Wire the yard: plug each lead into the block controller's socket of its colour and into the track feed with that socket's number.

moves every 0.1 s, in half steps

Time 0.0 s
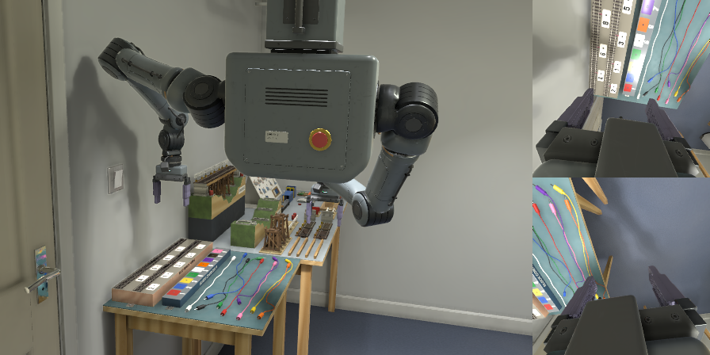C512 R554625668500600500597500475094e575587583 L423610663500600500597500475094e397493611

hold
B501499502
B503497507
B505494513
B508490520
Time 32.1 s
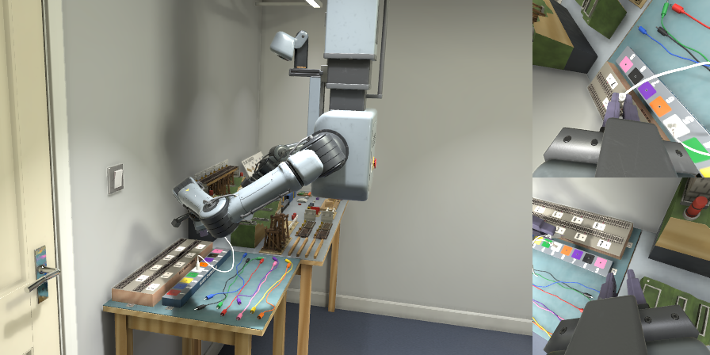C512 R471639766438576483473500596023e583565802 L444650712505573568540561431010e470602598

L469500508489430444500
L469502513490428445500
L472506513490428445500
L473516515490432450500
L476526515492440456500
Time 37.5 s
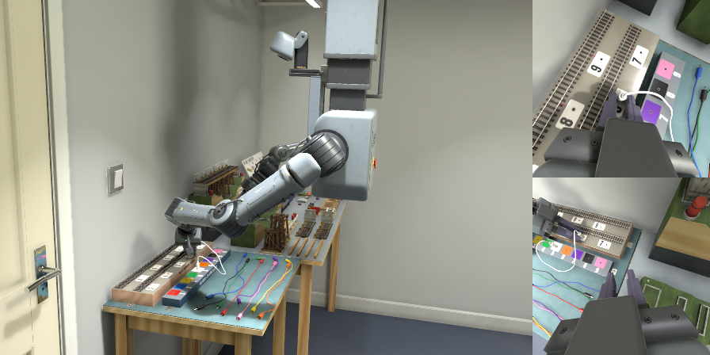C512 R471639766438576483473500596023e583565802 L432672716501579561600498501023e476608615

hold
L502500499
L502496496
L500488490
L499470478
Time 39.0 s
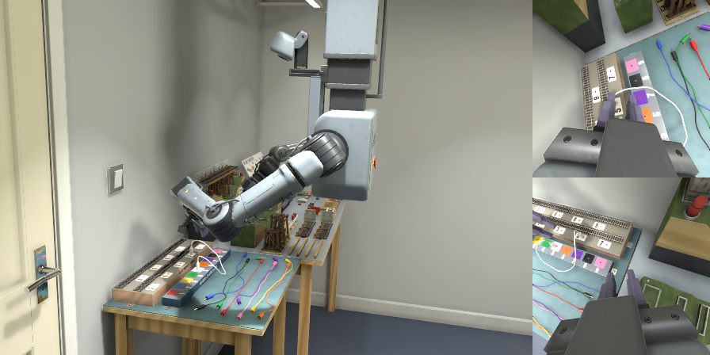C512 R472639766438577483473500596023e583565802 L444650713505574568567548443022e472605600

L545498524517568557500
L545498524517566557500
L547498523517566560500
L545498524518566561500
L545498524519564560500
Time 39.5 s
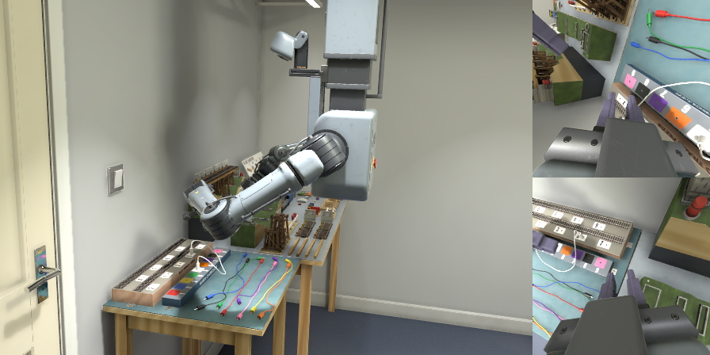C512 R471639766438576483473500596023e583565802 L457649720510567574487574434022e470603597

L545498524521562562500
L545500521521562562500
L544506522522560563500
L545516524523560565500
L548538524524558567500
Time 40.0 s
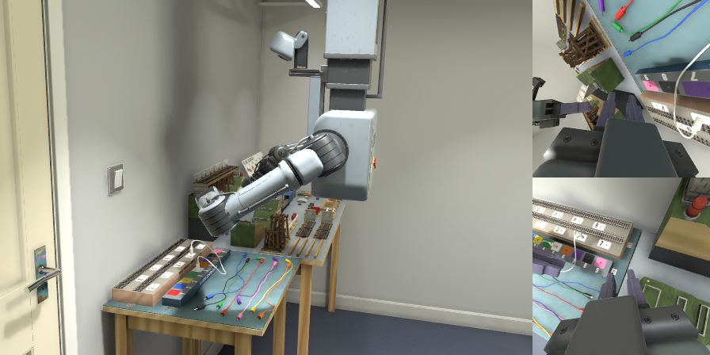C512 R471639766438576483473500596023e583565802 L470652726516560579418553477022e469601597

L545554524526556565500
L544566520523552562500
L539566519521546556500
L528558514518534544500
L519544509513524531500
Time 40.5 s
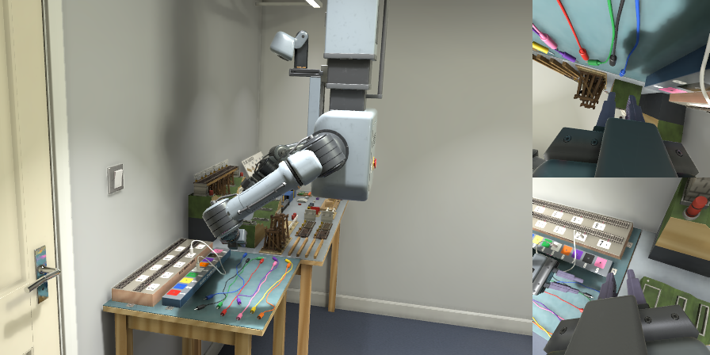C512 R472639766438577483473500596023e583565802 L480668732521554582402505521022e471604603

L510528503506512515500
L504516502502504506500
L503510500
L500506500
hold
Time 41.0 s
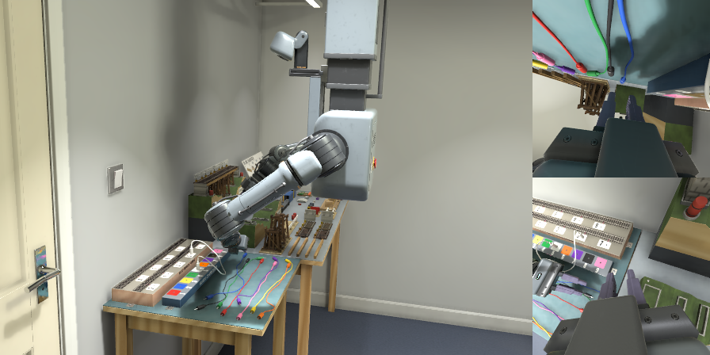C512 R471639766438576483473500596023e583565802 L481672732521553582403500525022e472606605

hold
hold
L501500504
L502502513
L507508530
L513516545502500499500
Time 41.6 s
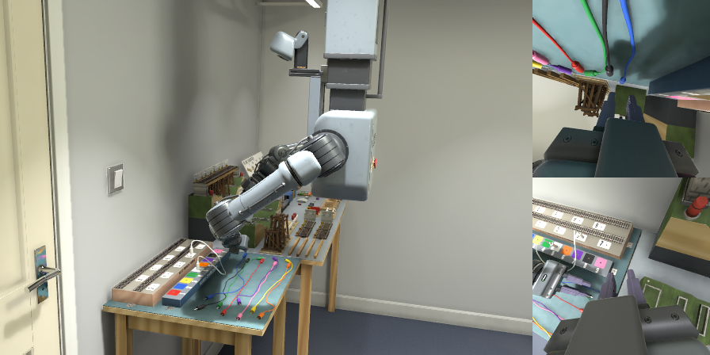C512 R471639765438576483473500596023e583565802 L482673736521553582403500525022e473606609

L514528552
L512536551
L510536535
L505530516
L501522504
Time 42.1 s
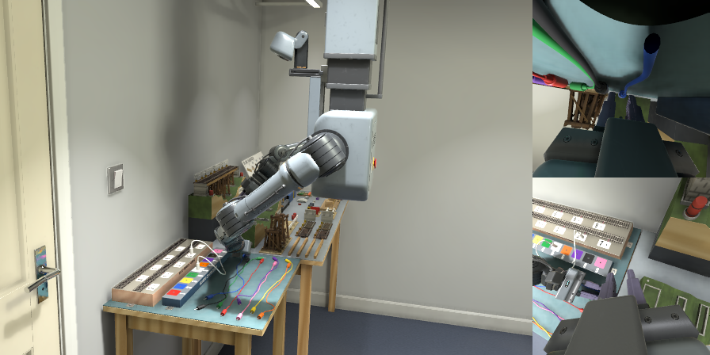C512 R471639766438576483473500596023e583565802 L484682746521553582403500525022e479610622

L500510500
L500504500
hold
L500502500500500500478
hold
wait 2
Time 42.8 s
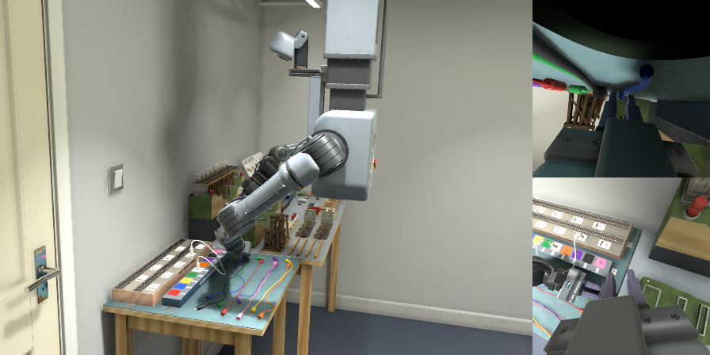C512 R471639766438576483473500596023e583565802 L484682746521552583403500525012e480610622

hold
hold
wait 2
L502498499
L502490499
L499470498499498498500
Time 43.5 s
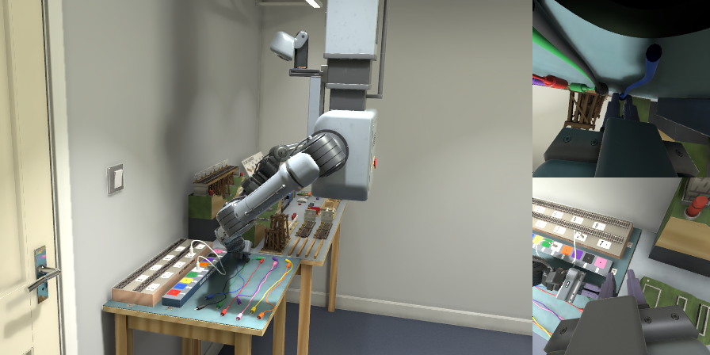C512 R472639766438576483473500596023e583565802 L484681746521553582403500525010e480610622

L496448495498496497500
L490428483493488488500
L480414470491476477500
L470412450486462463500
L464420434480452450500
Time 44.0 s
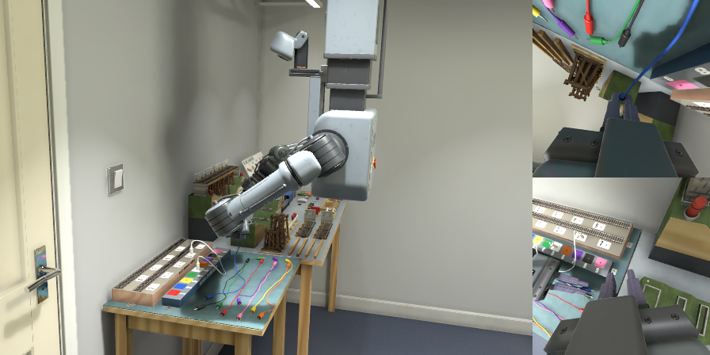C512 R471639766438576483473500596023e583565802 L479660737514556581403524500010e473605609

L458444426481444444500
L455466422482438441500
L458486419483436440500
L456498420483434440500
L456504420486432441500
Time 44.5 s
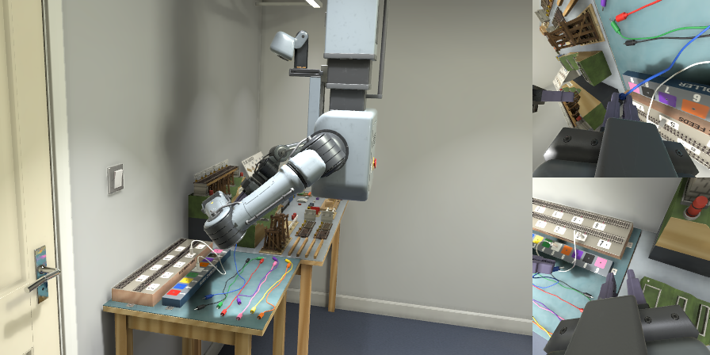C512 R471639766438576483473500596023e583565802 L467653715500565576447565445010e474607588

L456504420490432443500
L456504420491430444500
L456504420493428443500
L456504420496428444500
L455504419497428445500
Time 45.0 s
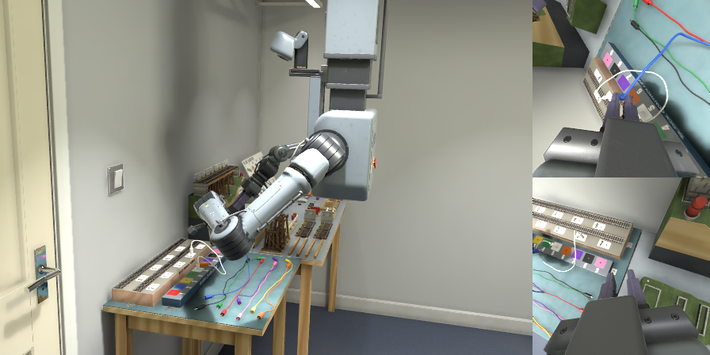C512 R471639766438576483473500596023e583565802 L455654692488572568529568433010e480609573

L458502419498426447500
L458502419499424448500
L458502419502424449500
L457504418503422450500
L458504419504420452500
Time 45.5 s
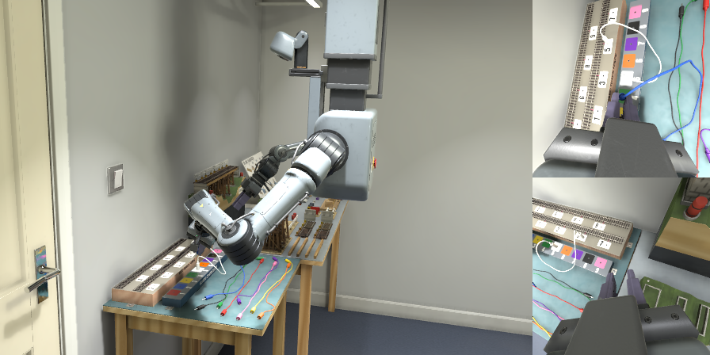C512 R471639766438576483473500596023e583565802 L444655669478579557591538482010e486608561

L459504421506420454500
L460512422505424456500
L461522427506428461500
L470538443506442468500
L480548460505458479500
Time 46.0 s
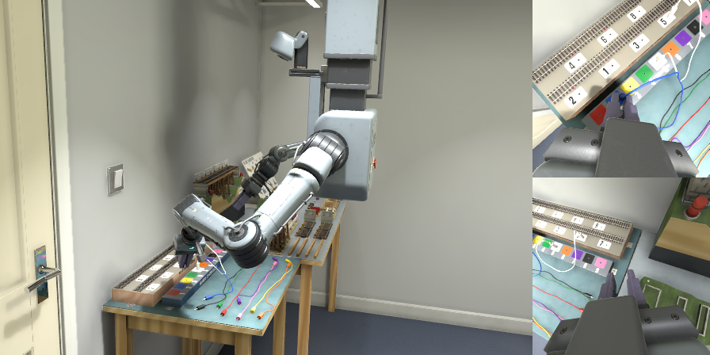C512 R471639766438576483473500596023e583565802 L434661650475585547590503544010e490607555

L489548478502476489500
L496542491502490496500
L499530498
L502520499
L501512502500500500500
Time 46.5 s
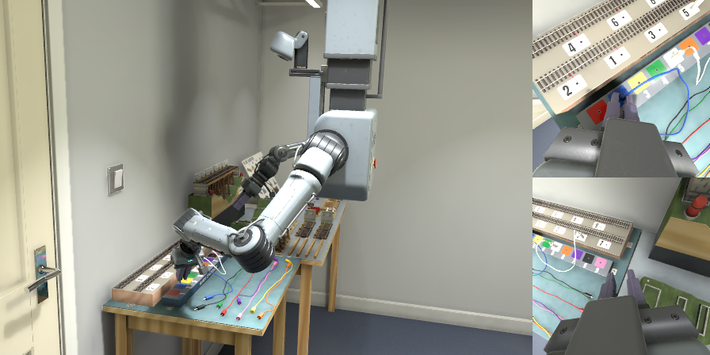C512 R471639766438576483473500596023e583565802 L433670648474585546586499551010e494610554

hold
L500504500
hold
hold
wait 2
L499500498500500497500
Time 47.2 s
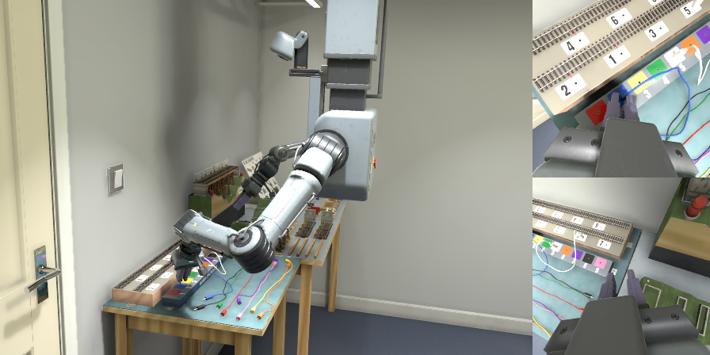C512 R471639766438576483473500596023e583565802 L434671648474585546586499551010e494610554

L499502498
L498504501500502497500
L500506500
L500508500
L502510499
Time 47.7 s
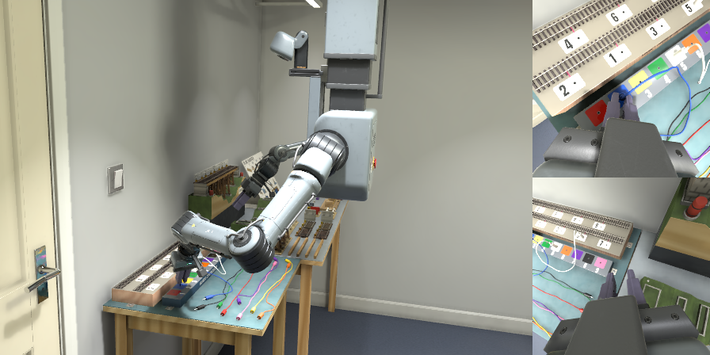C512 R471639766438576483473500596023e583565802 L433672648476585546587497550010e494610555

L502508499
L502508499
hold
L502506499
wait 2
L505514496496500498500
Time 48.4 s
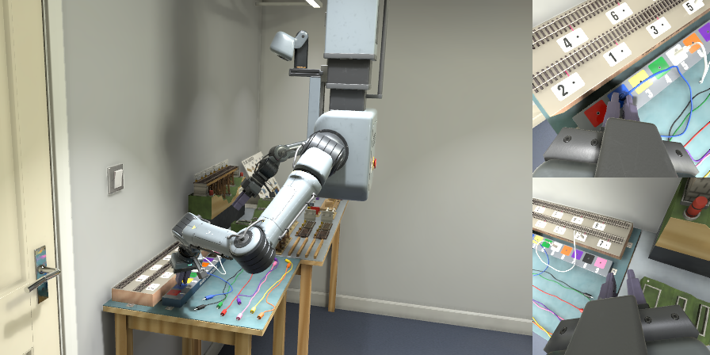C512 R471639766438576483473500596023e583565802 L433673648476585547587497550010e494611555

L506524495
L508528494
L510530493496500498500
L511532492
L511528492494502495500
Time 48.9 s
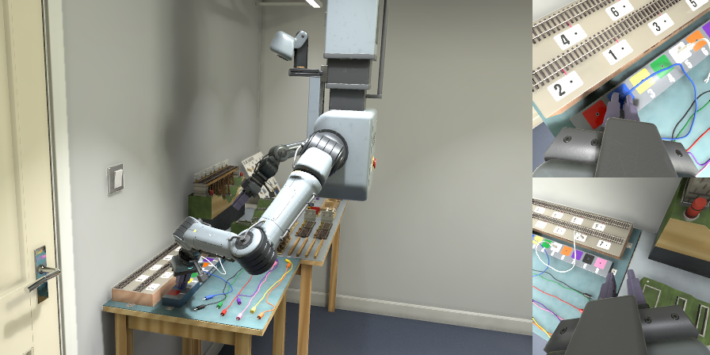C512 R471639766438576483473500596023e583565802 L433676648475585547587498550010e495612555

hold
L511528492492500496500
hold
hold
L508518494495500496500
L503508498498498497500
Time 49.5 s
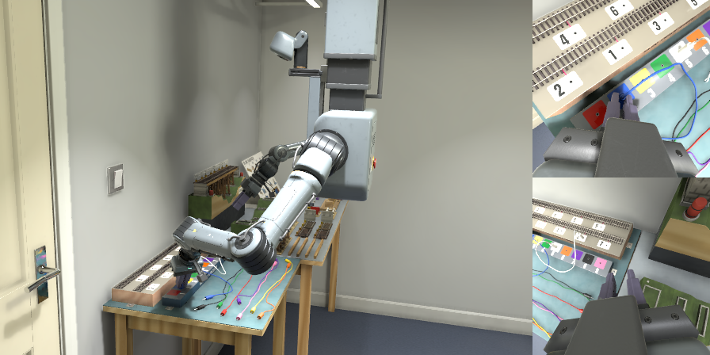C512 R471639766438576483473500596023e583565802 L433676648475585547587498549010e495612555

L502502499
L498498501499500498500
L498496501
hold
hold
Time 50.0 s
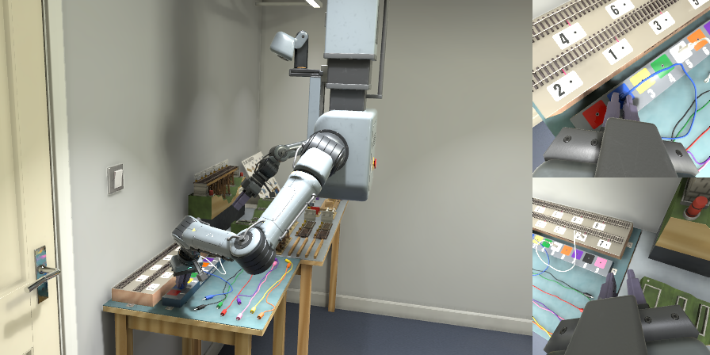C512 R472639766438576483473500596023e583565802 L433676648476586546587498550010e494612556

R499500496503498500500 L498498501501500502512
R499500488507494502500 L498500501
R497500470515484507500
R495500449524472509500
R496500426535460514500
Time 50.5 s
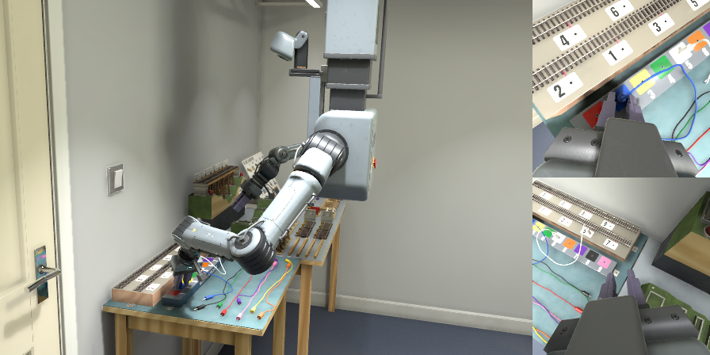C512 R471639757436575484458484590023e581568802 L433676648475585546587498550022e494612556

R494500410546452518500
R493500403551450519500
R494500400553448518500 L500500497
R494498400554446520500e455558483 L502494496
R493498399554444520500 L504484492
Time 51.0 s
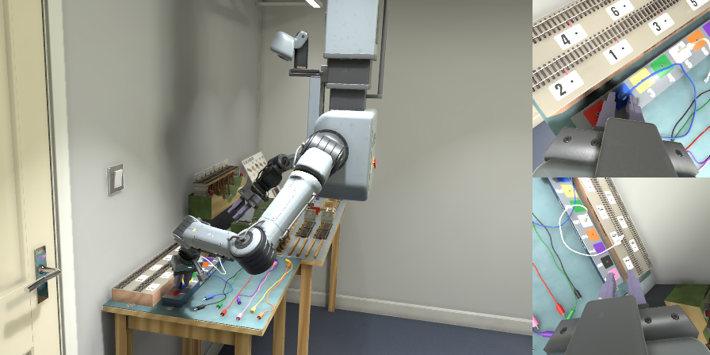C512 R470639730430570486432439541023e572583799 L433675648475585546587498550022e495611555

R493498399556442519500 L508466484
R494498398557440520500 L513444473
R496500396558436522500 L515420467e493458460
R496500396558434522500 L513404463502498499500e491448457
R494502398559434523500 L503404453503494500500
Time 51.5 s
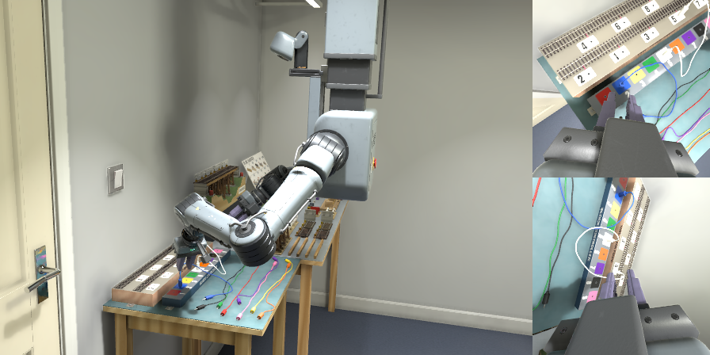C512 R468638701426564479446425463023e559600789 L437655639474585547586498551022e494603546

R494508400558434525500e448532466 L493410443505488504500
R496522404553434525500e445518473 L487430428506484505500
R496536411550434528500e450516472 L480446415508482507500
R498554410550432530500 L478464407508478507500
R498570402552428534500 L478482407509478508500
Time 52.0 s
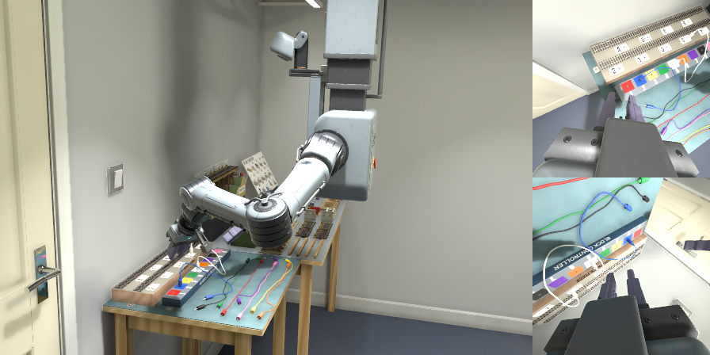C512 R468649675428558463505451413023e544607780 L432639617461580546576499565022e504585529

R497578401552426536500 L481492420507482510500
R498580402548428539500 L486496443505488506500
R499574414543438538500 L492498469502492503500
R500562436533452531500 L498500487
R500544460520468520500
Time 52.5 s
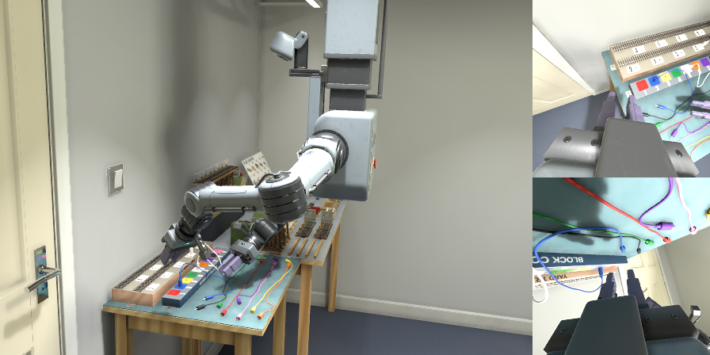C512 R468668652436553445563496422023e530612765 L430638606454577544570500572022e511568521

R501530482510484510500
R501520492
R500514497
R500508500
hold
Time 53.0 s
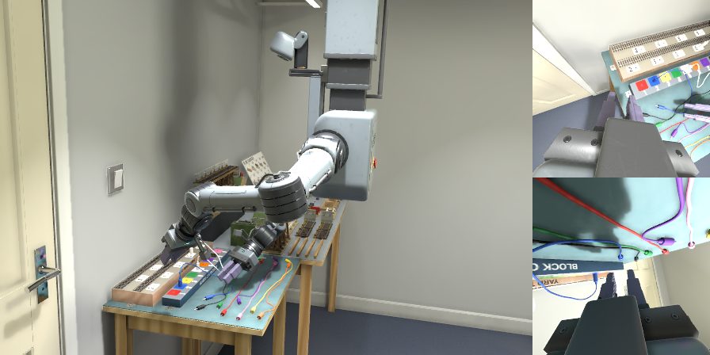C512 R468672650436553444566500425023e529614762 L430638606454577544570500572022e511568521

hold
hold
R496500498
R490502493
R477508479500502500500
R467516469500504500500 L499500498
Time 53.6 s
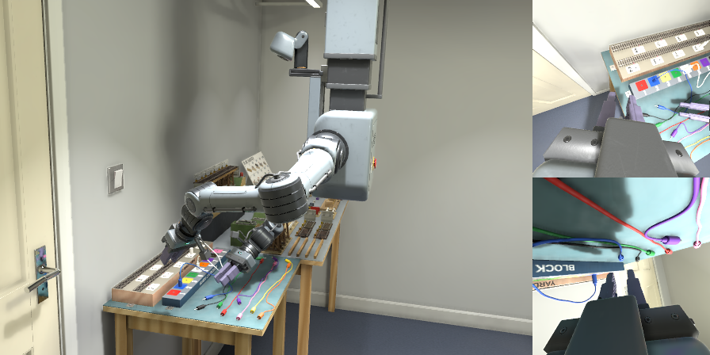C512 R464673647436553445565500424023e528615760 L430638606454577544570500572022e511568521

R462528466500504500500 L499500498
R464536467500504500500
R475534476500504500500
R486530488
R496522498
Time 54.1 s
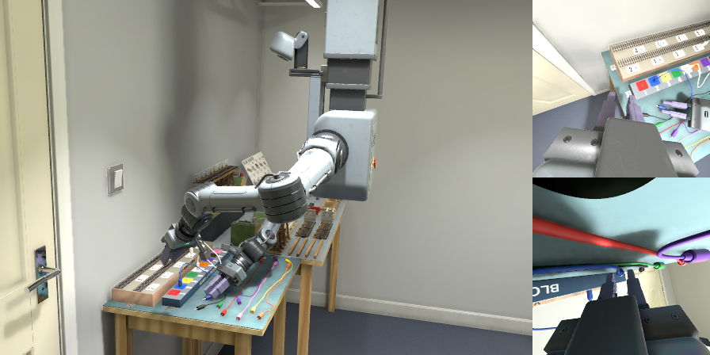C512 R457682641434553447563500422023e525619748 L430638606454577544570500572022e511568521

R500510500
hold
hold
R500502500500500500478
hold
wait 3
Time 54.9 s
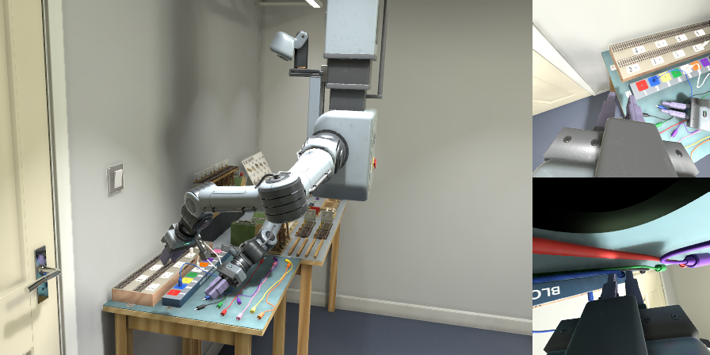C512 R457682641434553447563500422012e525619748 L430638606454577545570500572022e511568521

hold
hold
hold
R502500499
R502492499
R500474500
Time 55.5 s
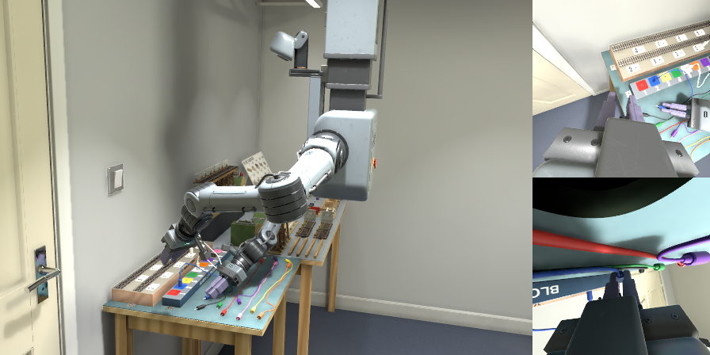C512 R457681641434553447563500422011e525619748 L430639606454577544570500572022e511568521

R497454502499500498500
R495436506494502492500
R492422509485502483500
R484416512476504471500
R480416517470506460500
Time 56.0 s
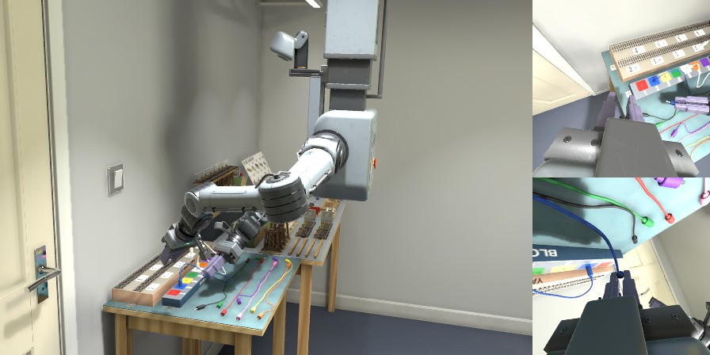C512 R455662643442556441559479422011e523613756 L430638606454577545570500571022e511568521

R477426522469508451500e479460525
R476440525471508444500
R473460527473512440500
R473480525476516441500
R473494520481522440500
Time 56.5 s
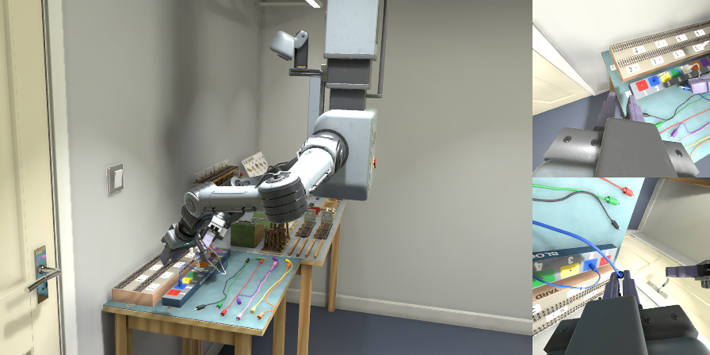C512 R448650649464564432530439427011e517605759 L430639606454577545570500572022e511568521

R470500517485528442500
R465502510487536442500
R464502504490546443500
R463502500491552444500
R462502498491558444500
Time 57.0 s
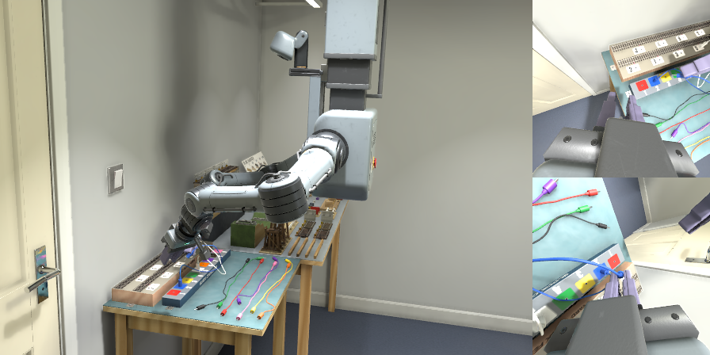C512 R438650652477572435459432439011e509603749 L430638606454577544570500572022e511568521

R456502495491566447500
R453502487491572447500
R451502481489580448500
R449502478489588451500
R451506477487592455500
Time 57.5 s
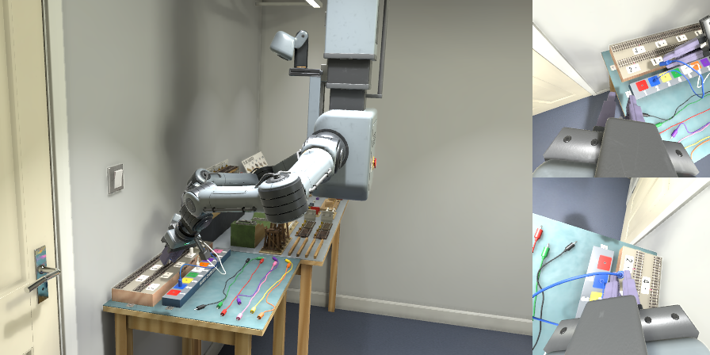C512 R425651647470580447406465500011e503602732 L430638606454577544570500572022e511568521

R452510476485594456500
R455520479483588460500
R459532481485580466500
R471542487489560475500
R481544491492540486500
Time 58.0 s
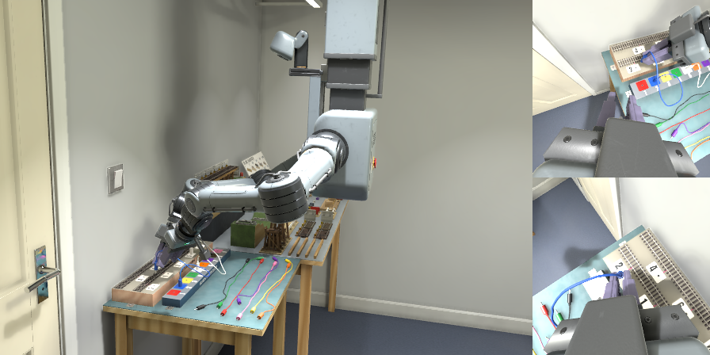C512 R414659642464585461424498565011e502602714 L430638606454577544570500572022e511568521

R490540497495520494500
R497534500499508498500
R497524500500502500500
R500514500
R500506500
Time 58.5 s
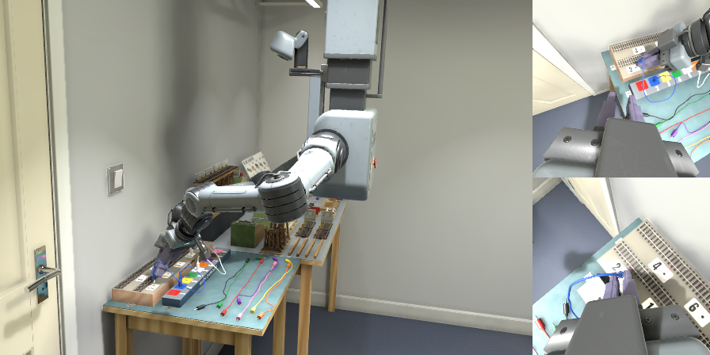C512 R414666642463585462429500570011e503603711 L430638606454577544570500572022e511568521

R500506500
hold
hold
hold
hold
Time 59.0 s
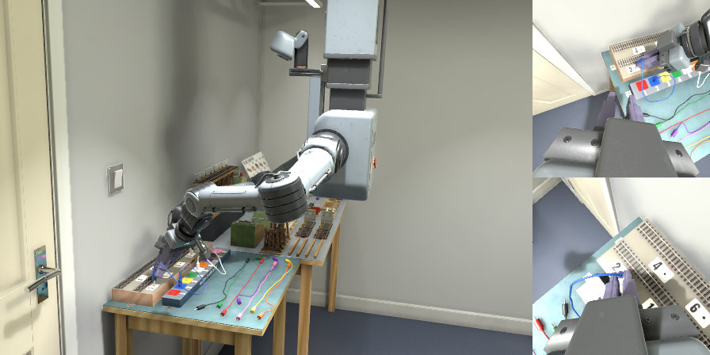C512 R414667641463585462429500570011e503603711 L430638606454577544570500572022e511568521

hold
hold
hold
R500504503498500497500
R500506503494500495500
R500506503
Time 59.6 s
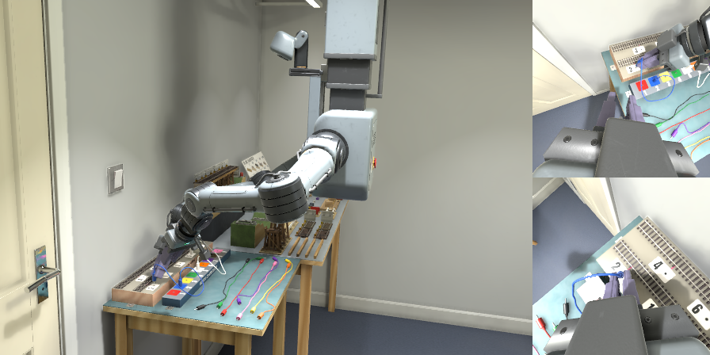C512 R413667642465585460429503570011e502603710 L430638606454577544570500572022e511568521

R501506502
R500508500
R500510500
R500510500
R503510500502500499500
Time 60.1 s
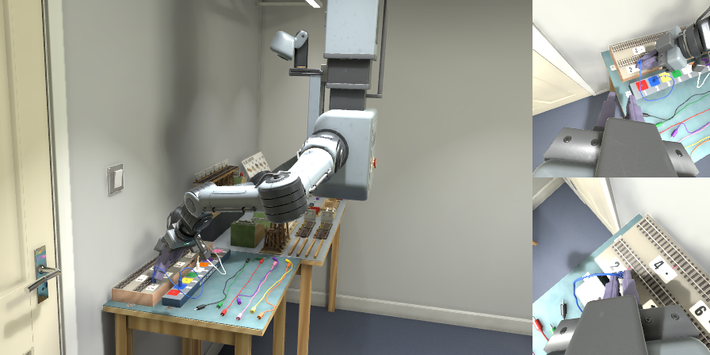C512 R413669642465585460429503570011e503603710 L430638606454577544570500572022e511568521

hold
R503506500
hold
hold
R505514504
R506526505502500496500
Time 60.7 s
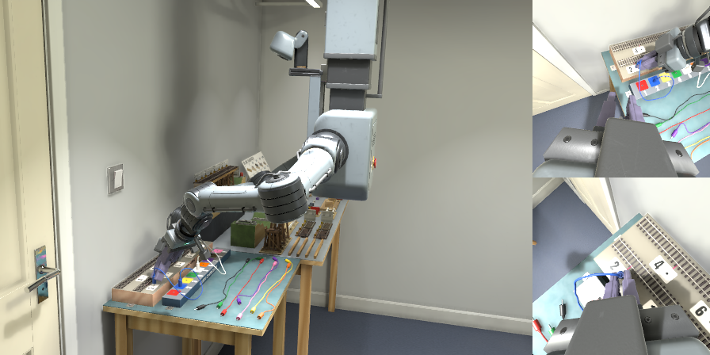C512 R413670642465585460429503570011e503603710 L430638606454577544570500572022e511568521

R508530507
R510534507
R512534509
R513534511505500494500
hold
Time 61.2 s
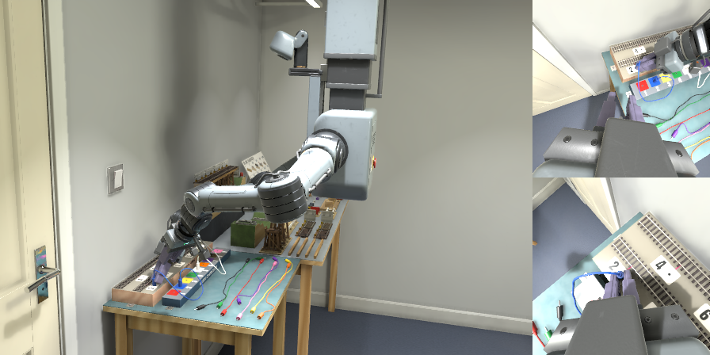C512 R413672642465584459428503569011e503603709 L430638606454577544570500572022e511568521

hold
hold
R509520508504502495500
R505510506502502496500
R502504503500502497500
R500498503
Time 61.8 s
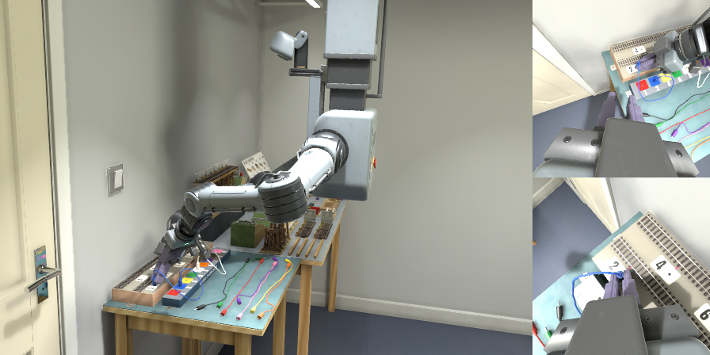C512 R413672642465585460428503570011e503603709 L430638606454577544570500572022e511568521

R500496503
hold
R500496503500500500500
hold
R500496503500500500512
R500498503
R500500503
hold
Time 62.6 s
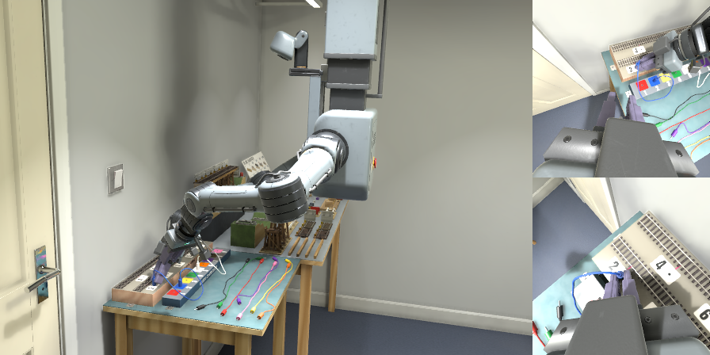C512 R413672642465585460428503570012e503603709 L430638606454577544570500572022e511568521

hold
hold
hold
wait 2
R501494502 L502500503500502503500
R506484505 L505500511496506505500
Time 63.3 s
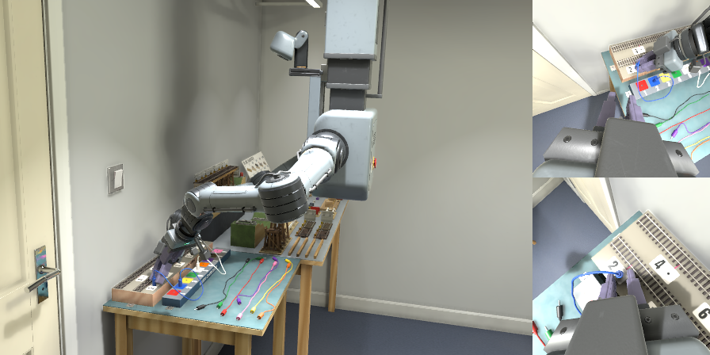C512 R413671642465585460428503570023e503603709 L430638606454577545570501571022e511568521

R513466515 L516500525493514510500
R521446525 L526500543486524518500
R523426528500502500500 L535500561480534527500
R524414532498504501500 L543498575475540533500
R524412542495510504500 L546498580472542536500
